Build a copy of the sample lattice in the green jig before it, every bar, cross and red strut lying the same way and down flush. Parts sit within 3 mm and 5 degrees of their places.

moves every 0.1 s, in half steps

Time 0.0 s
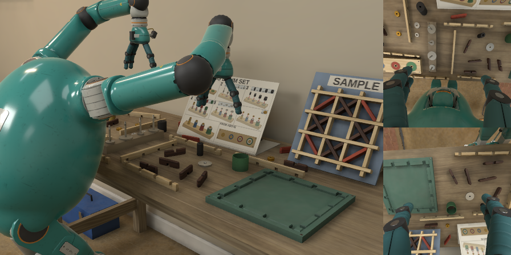C515 R520566554501600500427500568126t500425646i512574647m488574647e501532487 L451547628500600500573500431126t500575645i512426647m488426647e393504673

Rt500501500i500499500m500499500 Lt500499500i500501500m500501500
R498504504500498500500t500509500i500491500m500491500 L490510513500492500500t500491500i500509500m500509500
R494508510500496500500t500512500i500488500m500488500 L473526534500482500500t500488500i500512500m500512500
R486514518500494500500t500511500i500489500m500489500 L459540552500472500500t500489500i500511500m500511500
R484518524500492500500t500508499i500490499m500490499 L453548563500466500500t500492500i500511500m500511500
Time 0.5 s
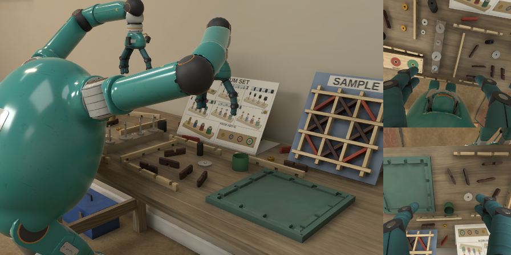C515 R518568557500600500425500566107t500437646i512561647m488561647e501532487 L445553637500600500583500444107t500563646i512439647m488439647e386507679

R480522527500490500500t500507500i500489500m500489500 L449550566500462500500t500493500i500511500m500511500
R479524530500490500500t500506500i500489500m500489500 L449552566500462500500t500494500i500511500m500511500e426522539
R478526532500488500500t500506500i500488500m500488500 L449552566500462500500t500494500i500511500m500511500e424520532
R478528532500488500500t500507500i500489500m500489500 L447550567499462502500t500493500i500511500m500511500
R478528532500488500500t500508500i500489500m500489500 L447550567499464502500t500493500i500511500m500511500
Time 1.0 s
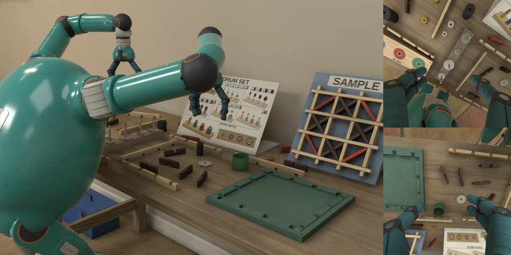C515 R512575565501600500418501557080t500447646i512544647m488544647e504532492 L430568655500600499597500477081t500553646i512455647m488455647e366514689

R478526532500488500500t500508500i500488500m500488500 L449552566502464501500t500492500i500511500m500511500
R478526532502488501500t500509500i500488500m500488500 L449552566502462501500t500492500i500512500m500512500
R478526532502488501500t500509500i500488500m500488500 L449550566500462500500t500491500i500512500m500512500
R476526531500488500500t500509500i500488500m500488500 L449550568500464500500t500491500i500512500m500512500
R478526532500490500500t500510500i500487500m500487500 L449550568502464501500t500491500i500513500m500513500
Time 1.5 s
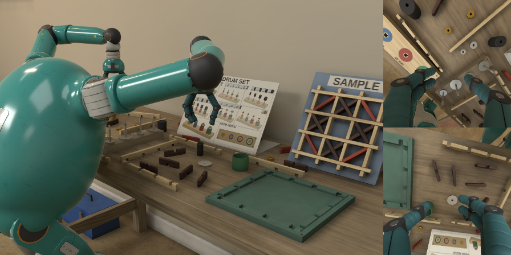C515 R506582574501600500412501547050t500460646i512527647m488527647e508532499 L416582673500600499599500512052t500541646i512472647m488472647e346523693

R478526532499490502500t500512500i500494500m500494500 L449550566502462501500t500489500i500506500m500506500e435524495
R478526532499488502500t500512500i500494500m500494500e509490532 L447552565500462500500t500488500i500506500m500506500e437518489
R478526532500488500500t500513500e507486531 L447550565500464500500t500487500i500504500m500504500e442524489
R478524532503488499500t500503499i500496499m500496499 L449550566502464501500t500496499i500502499m500502499e450526490
R479526530500490500500t500511496i500490497m500490497 L449552566502462501500t500492498i500508498m500508498e453524489
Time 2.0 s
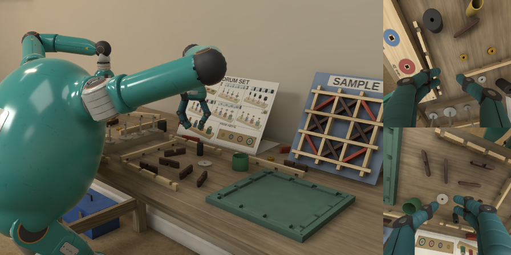C515 R500590583500600500407500538027t500475645i512519647m488519647e510530508 L402596692500600500589500546029t500526646i512480647m488480647e329530691

R480524527500490500500t500504499i500498499m500498499 L449550566500462500500t500495500i500501500m500501500e456518486
R485520522500492500500t500511497i500494498m500494498 L451546562500466500500t500492498i500505499m500505499
R487516516500494500500t500499502i500505502m500505502 L457542554502470501500t500485495i500510497m500510497
R493508512502496501500t500499502 L470528537502478501500t500499500i500498500m500498500
R498504506 L489512517i500495501m500495501
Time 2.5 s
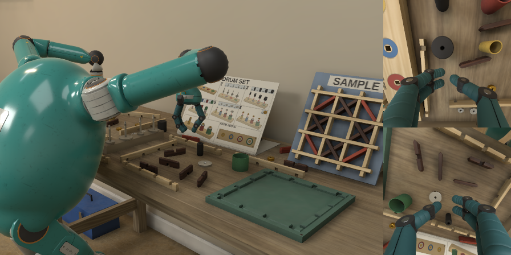C515 R496594588500600500405500532021t500480645i512518647m488518647e512530515 L391607705500600500573500568012t500515643i512486645m488486645e320534688

Ri500502500m500502500 Lt500507503
hold
hold
hold
B498500500
B489500500
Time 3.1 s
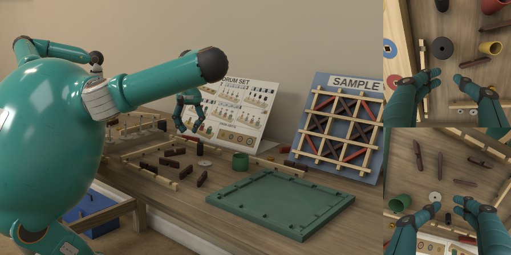C515 R496594588500600500405500532022t500480646i512519646m488519646e512530515 L391607705500600500573500568022t500520645i512481646m488481646e320534688

B476500501
B467500501
B468499501
B480499501
hold
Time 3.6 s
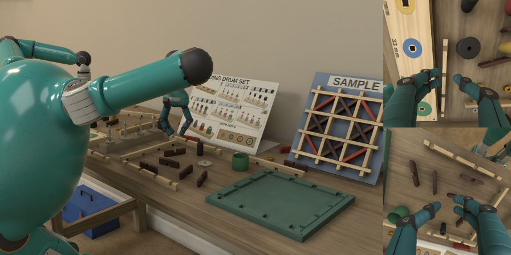C515 R486593577500600501405500532022t500480646i512519646m488519646e503530505 L380606694500600501573499569023t500520645i512481646m488481646e310534677

hold
hold
hold
hold
hold
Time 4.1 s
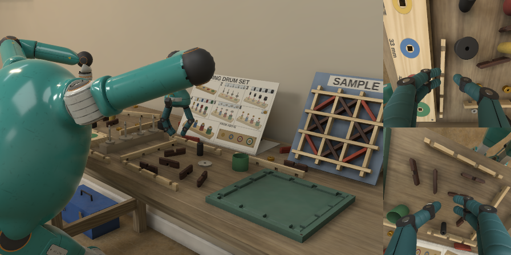C515 R487594578500600500405500532022t500480646i512519646m488519646e503530505 L382607695500600500573500569023t500520645i512481646m488481646e310534678

hold
L500500500
hold
hold
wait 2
R496500498501498503500
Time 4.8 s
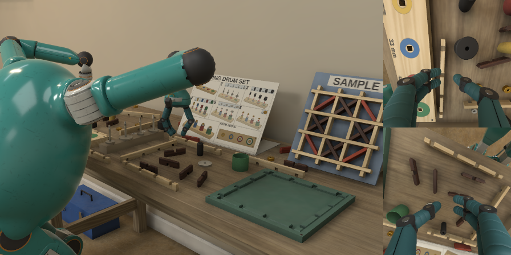C515 R487594578500600500405500532022t500480646i512519646m488519646e503530505 L382607695500600500573500569023t500520645i512481646m488481646e310534677

R494500498502496505500
R492500499503494508500
R490500498504492510500
R490500498506490511500e495498485
R487500499509490515500e492494482
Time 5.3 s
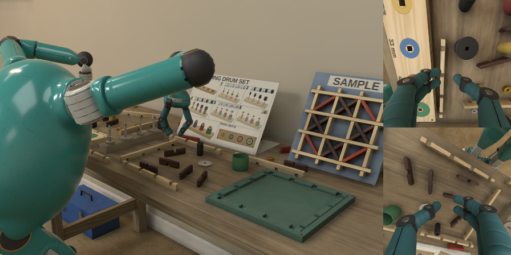C515 R485594578492600504404491525022t500480646i512519646m488519646e502530502 L382607695500600500573500569023t500520645i512481646m488481646e310534677

R485498500511490515500
R482496501513488516500
R481494503515486517500
R481492505518486518500
R480490507522488520500
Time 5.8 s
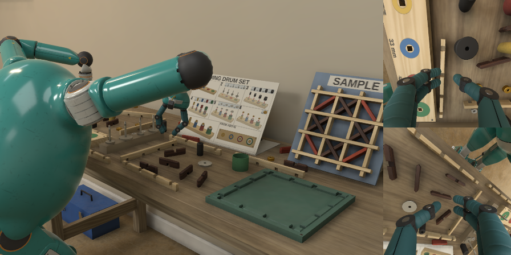C515 R479592579475596515404473511022t500480646i512519646m488519646e501531496 L382607695500600500573500569023t500520645i512481646m488481646e310534677

R481486510526488521500
R481482514530488521500
R482478517535488521500
R485474520540490519500
R490468524544492518500
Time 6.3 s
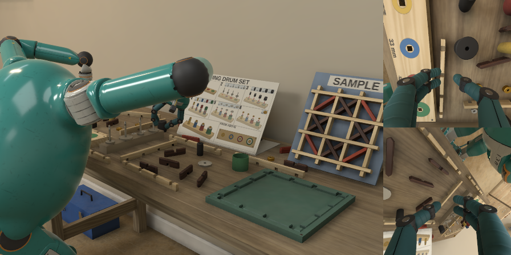C515 R474587583455581538411455489022t500480646i512519646m488519646e498534487 L382607695500600500573500569023t500520645i512481646m488481646e310534677

R496464526547494517500e493526465
R501460529550498514500e493536465
R507450535561502514500e492548462
R517446537566506514500e492552467
R527452530558512511500e491552468
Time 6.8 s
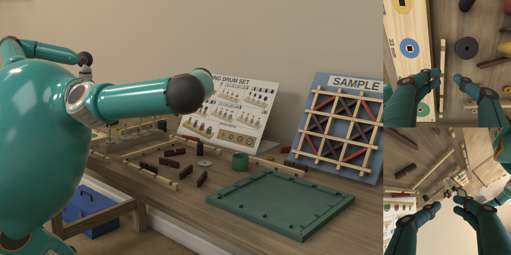C515 R474574592445547569418455466022t500480646i512519646m488519646e496543478 L382607695500600500573500569023t500520645i512481646m488481646e310534677

R536456528553518507500
R545458527552522504500
R555462525550528503500e494562482
R564470524547536506500e495568487
R576480525541544510500e496580494 Le500500500
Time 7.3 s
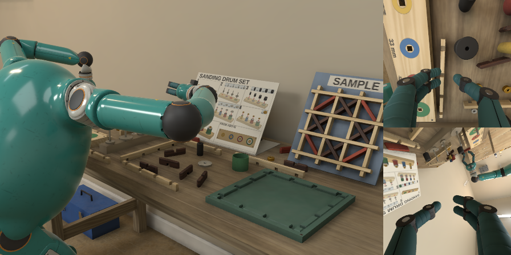C515 R488562600464504593412466467022t500480646i512519646m488519646e494559473 L382607695500600500573500569023t500520645i512481646m488481646e310535677

R584490526533550515500e498588506
R579506528520550525500e498592514
R567526532506544537500e501590524
R549534533499536545500e503580534
R529540534492528551500e504572538
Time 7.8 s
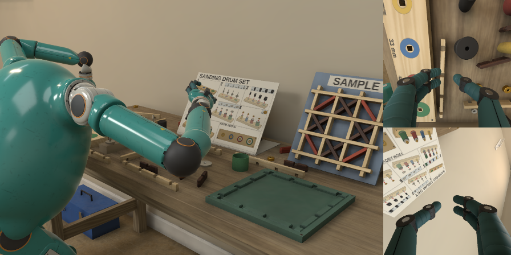C515 R509564609508486599417444499022t500480646i512519646m488519646e494582478 L382607695500600500573500569023t500520645i512481646m488481646e310534677

R507550535484518554500e503570545
R484554539479510556500e506564554
R460554546475502555500e510556565
R431552552472492551500e514548577
R401548557469480544500e520538588
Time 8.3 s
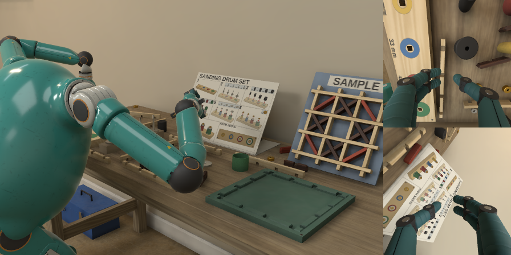C515 R502579621514514598454413519022t500480646i512519646m488519646e496599494 L382607695500600500573500569023t500520645i512481646m488481646e310534677

R382536556468470530500e525524597
R375520553472462515500e527506598
R377508547478458502500e528488596
R382502540481456492500e529476592
R386500531485454485500
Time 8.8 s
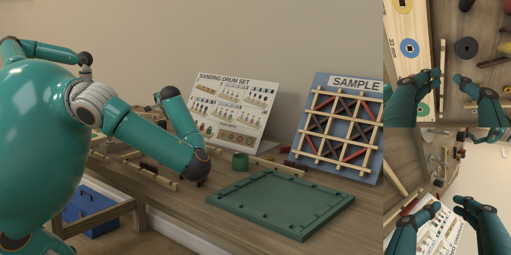C515 R468585634479537590456414525022t500480646i512519646m488519646e503601521 L382607695500600500573500569023t500520645i512481646m488481646e310534677

R392498521486454481500
R398500512489456480500e519454581
R405504504488456478500e516448576
R413506497488458478500e513444574
R419510491486460475500e510442571
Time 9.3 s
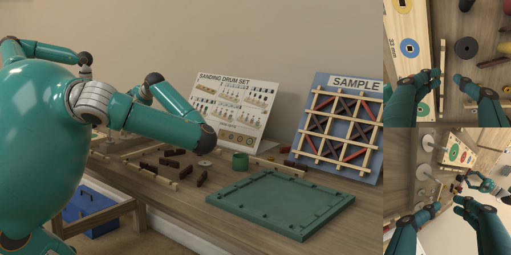C515 R439586636454554570431428511022t500480646i512519646m488519646e508588543 L382607695500600500573500569023t500520645i512481646m488481646e310534677

R429512484487460473500e504440569
R439514479487462473500e501438561
R449518477485464472500e498436558
R457516474485466472500e496434552
R466518471485468472500e491436548
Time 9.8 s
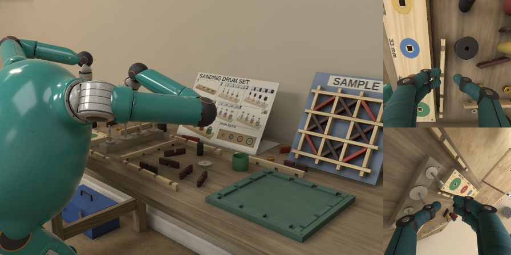C515 R423591630451575545414449492022t500480646i512519646m488519646e508571560 L382607695500600500573500569023t500520645i512481646m488481646e310534677

R475518470487470473500e490436541
R484516472487472473500e487436538
R492514473487476473500e486436533
R498514473487478473500e486438529
R502514475486480475500e482442527
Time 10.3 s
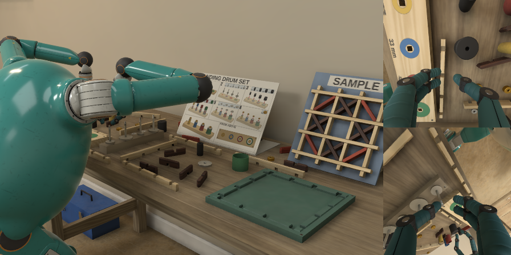C515 R419597621464590524408471474022t500480646i512519646m488519646e504554570 L382607695500600500573500569023t500520645i512481646m488481646e310534677

R505510476488482476500e482444523
R509508478490484477500e482446518
R513506479489484478500e481450516
R514504482489486480500e481454514
R513504484490490483500e482460512
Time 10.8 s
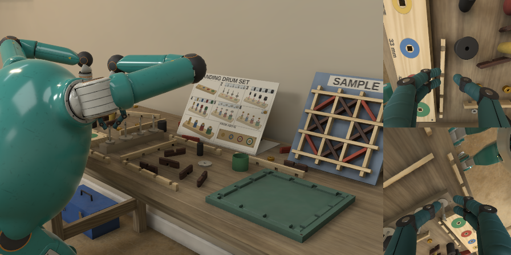C515 R422599615482598510409487462022t500480646i512519646m488519646e499540575 L382607695500600500573500569023t500520645i512481646m488481646e310534677

R513500484492492484500e481466510
R514500486492492484500e483470510
R513500488493492486500e487470505
R511498489494494489500e488472504
R509498493495496491500e488476504
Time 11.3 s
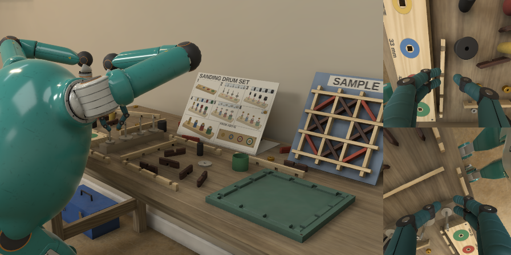C515 R426599611495600503410497456022t500480646i512519646m488519646e495531576 L382606695500600500573500569023t500520645i512481646m488481646e310534677

R509502493496498494500e490486503
R506498496498498495500e490486503
R505498498498498495500
R503500499
hold
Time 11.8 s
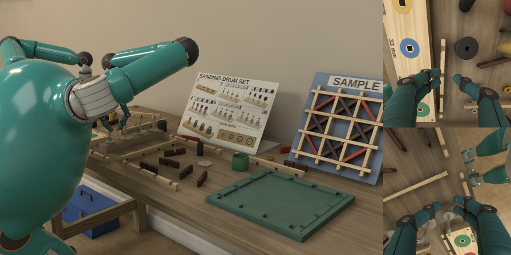C515 R428599610500600500411500454022t500480646i512519646m488519646e494528577 L382607695500600500573500569023t500520645i512481646m488481646e310534677

hold
R479506504500492500500
R456514508500484500500
R436522513500478500500
R424526516500474500500
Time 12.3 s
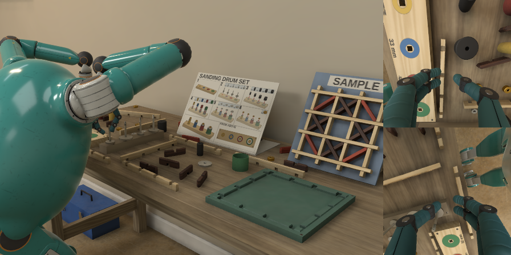C515 R417603612500600500418500443022t500480646i512519646m488519646e488530584 L382607695500600500573500569023t500520645i512481646m488481646e310534677

R419528519500474500500e433514563
R420528517500474500500e432510556
R432524513502476501500
R449518509502482501500
R472510504500490500500
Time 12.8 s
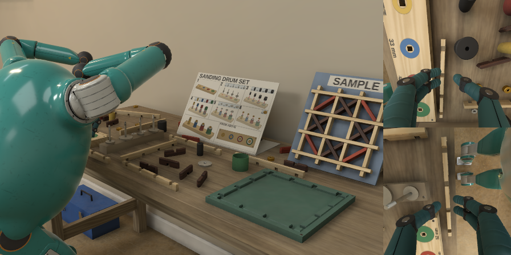C515 R399609615500600500432500427022t500480646i512519646m488519646e471533598 L382607695500600500573500569023t500520645i512481646m488481646e310534677

hold
R500500500
hold
R500506500
R500534504501502503500
R500562506500502504500t500502500i500498500m500498500
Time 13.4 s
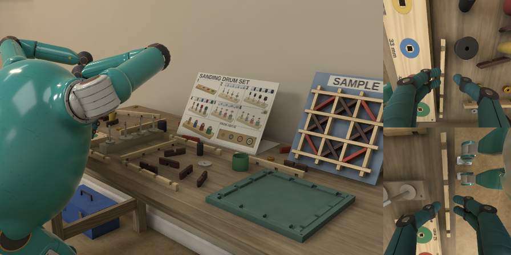C515 R399612616500600500432500427022t500480646i512519646m488519646e470536600 L382607695500600500573500569023t500520645i512481646m488481646e310534677

R498560504t500505498i500497499m500497499
R497542501t500504500i500497500m500497500
R500528500t500505500i500496500m500496500
R501520498i500496501m500496501
R500510500t500504500i500496500m500496500
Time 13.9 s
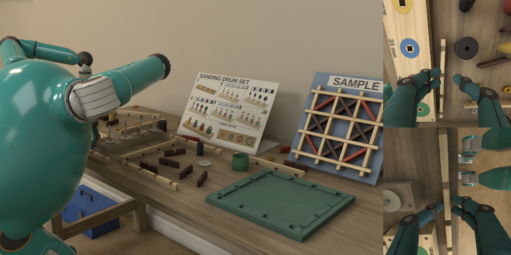C515 R399624616499600500431499427013t500486645i512515647m488515647e469544601 L382607695500600500573500569023t500520645i512481646m488481646e310534677

Rt500505500i500495500m500495500
R500500500t500500501i500495500m500495500
Rt500505498i500496499m500496499
Rt500515492i500489495m500489495
Rt500525486i500483492m500483492
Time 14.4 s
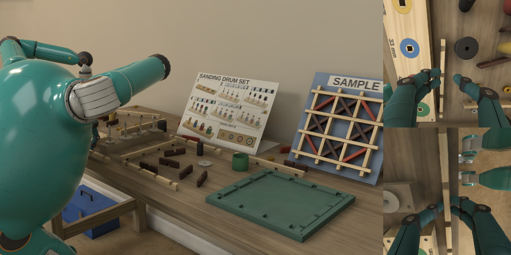C515 R399624616498600500431499427008t500487646i512512647m488512647e469544601 L382607695500600500573500569023t500520645i512481646m488481646e310534677

Rt500526485i500481490m500481490
Ri500480491m500480491
hold
hold
R500466500e502472494 L502508501492500510500t500498500i500501500m500501500
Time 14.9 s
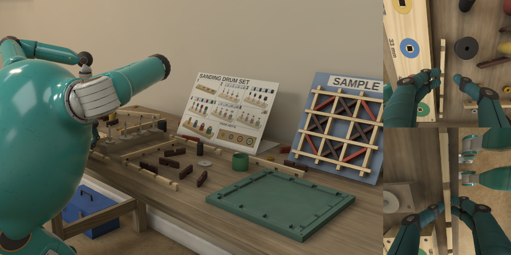C515 R399624616498600500431499427006t500489645i512512646m488512646e469544601 L382607695500600500573500569023t500520645i512481646m488481646e310534677

R500432500e505454489 L502514501482500518500t500492498i500505499m500505499
R503408503 L504516502480500522500t500498500i500502500m500502500
R507396505 L504516502481500520500t500492497i500507498m500507498
R516394509498502499500e513440473 L502510501488502513500t500503501i500499501m500499501
R528402516498506499500
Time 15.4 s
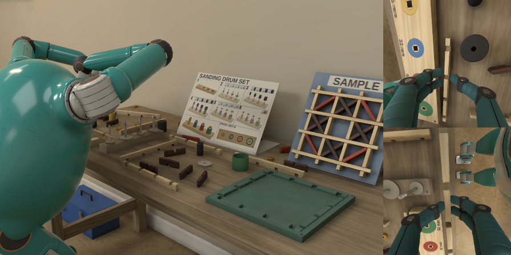C515 R400599617499600500431499428006t500489645i512512646m488512646e472529596 L382610695484597485571523566011t500514644i512486645m488486645e322535683

R550434525499518497500 L498500499500500500500
R574468530499532497500
R589488519500538500500
R593500499500538500500e561496445 L502500501
R586520479501534498500
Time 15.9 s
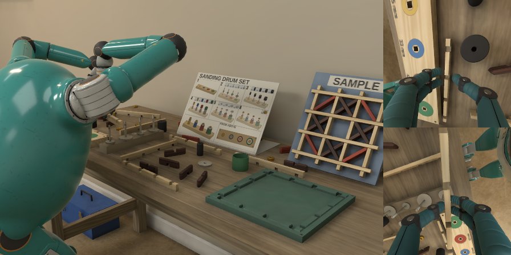C515 R420590622499600500414499449006t500489645i512512646m488512646e485525585 L382610695484597484571523566018t500518645i512483647m488483647e322535683

R570540470501530498500
R546560478499518497500
R521564491
R505542498500500500500
hold
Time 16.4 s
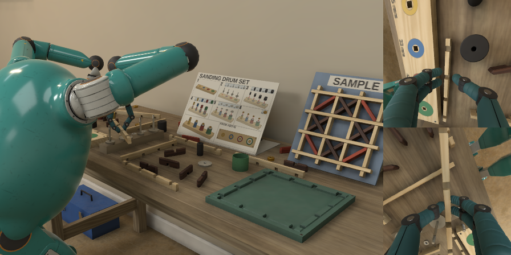C515 R431603618500600500407500462006t500489645i512512646m488512646e494532579 L382610695484597484571523566019t500518645i512483647m488483647e322535683

hold
hold
L497532497
L492562493
L491562490
